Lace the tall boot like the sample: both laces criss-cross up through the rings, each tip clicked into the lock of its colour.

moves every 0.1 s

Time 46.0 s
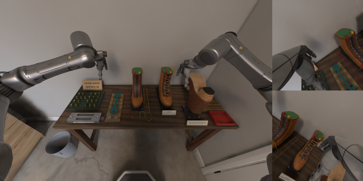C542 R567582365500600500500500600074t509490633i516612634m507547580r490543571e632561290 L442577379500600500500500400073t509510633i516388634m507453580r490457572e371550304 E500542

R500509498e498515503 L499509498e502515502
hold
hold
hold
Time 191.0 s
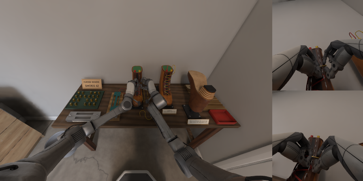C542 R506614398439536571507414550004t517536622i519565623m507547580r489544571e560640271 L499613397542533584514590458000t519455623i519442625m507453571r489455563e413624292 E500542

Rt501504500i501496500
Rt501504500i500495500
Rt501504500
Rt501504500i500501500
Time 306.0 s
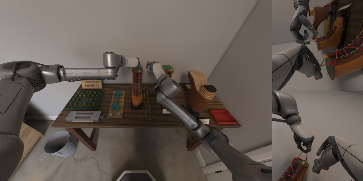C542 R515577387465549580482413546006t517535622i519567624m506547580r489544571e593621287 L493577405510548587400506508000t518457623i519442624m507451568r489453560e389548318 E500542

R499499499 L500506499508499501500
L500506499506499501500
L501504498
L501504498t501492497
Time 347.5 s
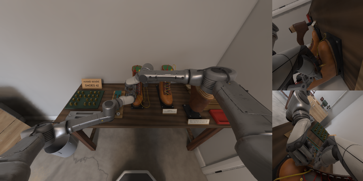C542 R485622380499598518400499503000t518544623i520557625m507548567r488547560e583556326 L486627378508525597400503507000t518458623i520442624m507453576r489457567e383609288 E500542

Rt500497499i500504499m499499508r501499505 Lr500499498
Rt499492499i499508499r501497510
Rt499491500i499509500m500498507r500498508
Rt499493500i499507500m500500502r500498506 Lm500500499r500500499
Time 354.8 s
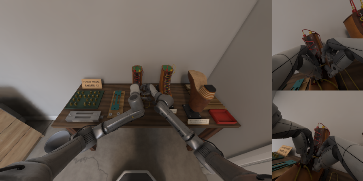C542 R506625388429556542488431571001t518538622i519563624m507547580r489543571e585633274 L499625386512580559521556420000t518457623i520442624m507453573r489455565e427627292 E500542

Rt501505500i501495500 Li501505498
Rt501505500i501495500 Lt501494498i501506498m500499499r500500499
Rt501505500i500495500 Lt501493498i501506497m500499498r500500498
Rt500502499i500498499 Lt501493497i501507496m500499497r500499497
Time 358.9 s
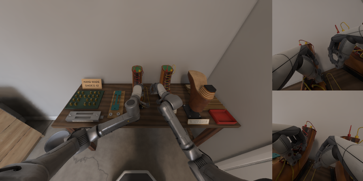C542 R525621384452569554499438579000t519545621i520557623m507548570r489546562e576641263 L509620382533567567505569428005t517465623i519434624m507453580r489457571e420627289 E500542

Rt498489501i499511501r500499507
Ri499508501m500500502r500499506
R499499499i499503500m499500505r500500504
R498501499501498505500t500499500 L498498499
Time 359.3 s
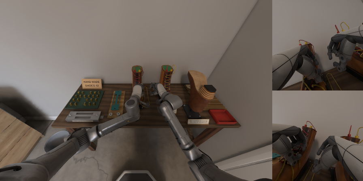C542 R524621384451569554499438578007t517534622i518568624m507547578r489544571e576641263 L509620382533567567505569428005t517465623i519434624m507453580r489457571e420627289 E500542

R497504499502495511500i500499500 L496497498
R495509499501491518500 L494496498
R493511500498488525500t500501500 L492495498
R493511502490488527500 L491495497
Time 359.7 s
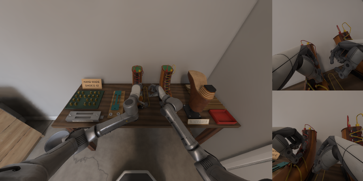C542 R521624383427552544507440580007t517534622i518568624m506547580r489544572e583639261 L506619382533567567505569428005t517465623i519434624m507453580r489457571e417627289 E500542

R492510503481487524500 L491495497
R491510502474489520500 L491495498
R490509502471492517500 L493496498
R487507500473500514500
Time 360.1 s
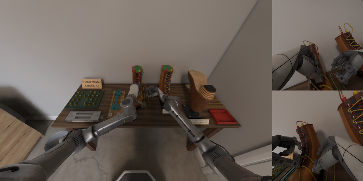C542 R517628383410539519507471596006t517535622i518568624m506547580r489544572e593632269 L504617381533567567504569428005t517465623i519434624m507453580r489457571e414627288 E500542

R487506499477508510500
R489505498483511506500
R492503498489510503500
R496501499495506501500 L499499499
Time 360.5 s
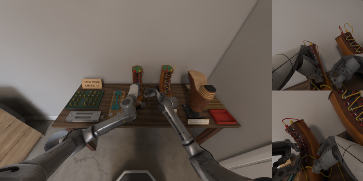C542 R512630383408534521522500597006t517535622i518568624m506547580r489544572e578639266 L504617381533567567505569428005t517465623i519434624m507453580r489457571e415627288 E500542

hold
hold
hold
R498501500
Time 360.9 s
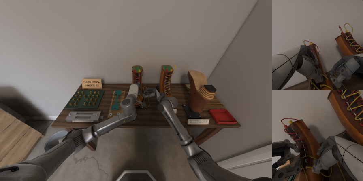C542 R512630384408534522523500597006t517535622i518568624m506547580r489544572e576639266 L503617381533567567505569428005t517465623i519434624m507453580r489457571e414627288 E500542

R496504501
R493505503501501500500
R492505503
R493503502
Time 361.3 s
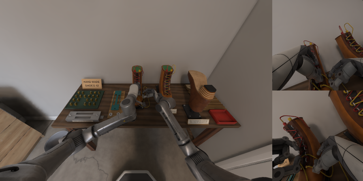C542 R510633385409534522524499597006t517535622i518568624m506547580r489544572e573640266 L503617381533567567505569428005t517465623i519434624m507453580r489457571e414627288 E500542

R495502501
hold
hold
hold
Rt500504500i500496500
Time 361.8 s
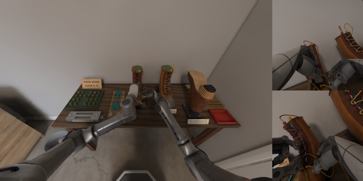C542 R509633386409534523524499597006t517535622i518568624m506547580r489544572e572640267 L503617381533567567505569428005t517465623i519434624m507453580r489457571e414627288 E500542

hold
Ri500496500
Rt501504501i501496500
Ri501496500
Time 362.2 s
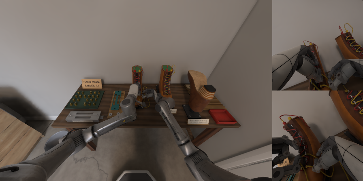C542 R509633385409534522524499597002t517537622i519564624m506547580r489544572e572640267 L503617381533567567505569428005t517465623i519434624m507453580r489457571e414627288 E500542

Rt501504501i501496500
R497500500t501505500i500496500
Rt501505500i500496500
Rt501505500i500495500
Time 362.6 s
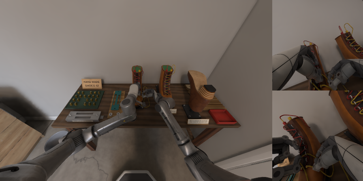C542 R509633385409534523524499597000t518540623i520559624m506547580r489544572e572640267 L503617381533567567505569428005t517465623i519434624m507453580r489457571e414627288 E500542

Rt501505500
Rt501505500
Rt500503499i500496498r500500499
Rt501505498i501494497m500500498r500500498
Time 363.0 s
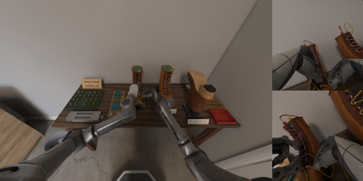C542 R509633385409534523524499597000t518543623i519557624m506547580r489544571e572640267 L503617381533567567505569428005t517465623i519434624m507453580r489457571e414627288 E500542

Rt500506498m500500497r500500497
Rm500500497r500500497
R500499499m500500497r500500497
R502498498i501494497m500500497
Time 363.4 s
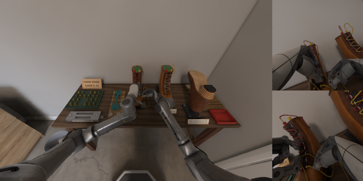C542 R509633385409534523524499597000t518543623i520556624m507547576r489544567e572640267 L503617381533567567505569428005t517465623i519434624m507453580r489457571e414627288 E500542

R506496498502500497500t501507497m500500497r500501498
R509493497505500494500i501493496m500500497r500501497
R511489497511499488500t501506497i501494497m500500497
R511487498516499483500m500500497r500501497
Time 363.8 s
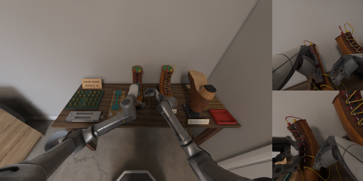C542 R513630385414543526522485596000t518543623i520556624m507547572r489545564e576639266 L503617381533567567505569428005t517465623i519434624m507453580r489457571e414627288 E500542

R511486498518499480500m500500497r500501497
R510486497518498479500m500501497 L501500500501499501500
R509486497519498479500 L505501500501498502500
R507485497519499480500 L510502499500498503500
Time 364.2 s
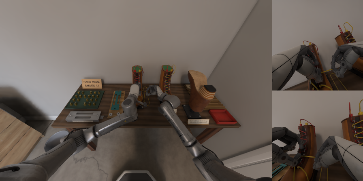C542 R518626385427557537512458590000t518543623i520556624m507548569r489546562e582638266 L504618381531567567505570429005t517465623i519434624m507453580r489457571e416627288 E500542

R507487497516499482500t501507497 L512503500500497503500e514499507
R504489497514499484500t501506497 L512505501501497503500
R502493498509499490500 L511504502
R501496499 L507503502500499501500
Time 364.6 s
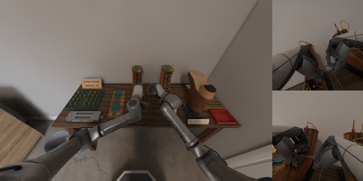C542 R520622384441564549499439579000t518543623i520556624m507548569r489546562e585637266 L509620382526568569504570429005t517465623i519434624m507453580r489457571e422627290 E500542

L504501500
R499499499500500500500
hold
hold
hold
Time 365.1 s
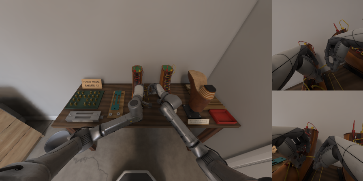C542 R520622384441564549499439579000t518542623i520555624m507548569r489546562e586637266 L510620382525568569504570429005t517465623i519434624m507453580r489457571e423627290 E500542

R500499499
L499500500
L499501501
L500503503
L501505506500500501500
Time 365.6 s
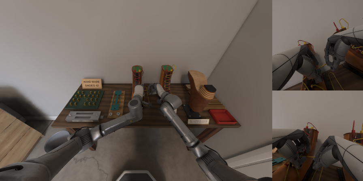C542 R521622384441564549499439579000t518542623i520555624m507548569r489546562e586637266 L510621384525568569504570429005t517465623i519434624m507453580r489457571e423627290 E500542

L501506507
L501505506
L501503504
hold
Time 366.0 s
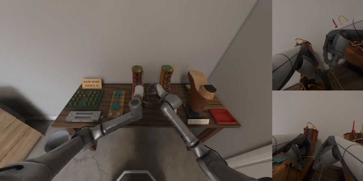C542 R521622384441564549499439579000t518542623i520555624m507548569r489546562e586637266 L511624386524568569504570429005t517465623i519434624m507453580r489457571e424627291 E500542

hold
Lt500499500
Lt501495500i500504500
Lt501494500i500505500
Lt501494500i500505500
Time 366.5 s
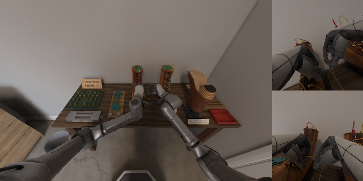C542 R521622384441564549499439579000t518542623i520555624m507548569r489546562e586637266 L511624386525568569504570429001t518461623i519436624m507453580r489457571e425627291 E500542

Lt501494500i501505500
Lt501494500i501506500
Lt501494500i501506500
Lt501494499i500506499
Lt500497499i500502499
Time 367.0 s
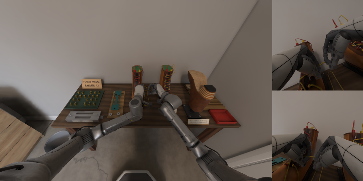C542 R521622384441564549499439579000t518542623i520555624m507548569r489546562e586637266 L511624386525568569504570429000t518456624i519440625m507453580r489457571e425627291 E500542

L497499500t501493497i501506497m500500499
L494500500t501490496i502509495m500500496r500500497
L494500500
Rt501508497i501494497r500501499 L495500500m500500496r500500497
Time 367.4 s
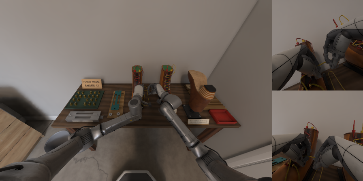C542 R520622384441564549499439579000t518542623i520556624m507548569r489546562e586637266 L510624386525568569504570429000t519456623i519441625m507453577r489457569e424627291 E500542

Rt501509497i501492496m500500499 Lm500500497r500500497
Rt501510496i501491495 Lm500500497r500500497
Rt501511495i502489494 Lm500500497r500500497
Rt502513494i503488493 Lm500500497r500499497
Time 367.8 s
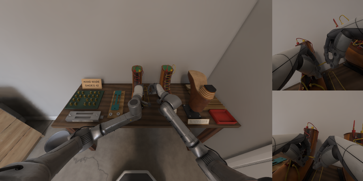C542 R520622384441564549499439579000t518543623i519556624m507548568r489547561e586637266 L509624386525568569504570429000t519456623i519441625m507453573r489457565e423627291 E500542

R499499499t502513494 Lm500500497r500499497
Rt502513494r500500499 Lm500500497r500499497
Rt502513494 Lm500500497
Lm500499498r500499498
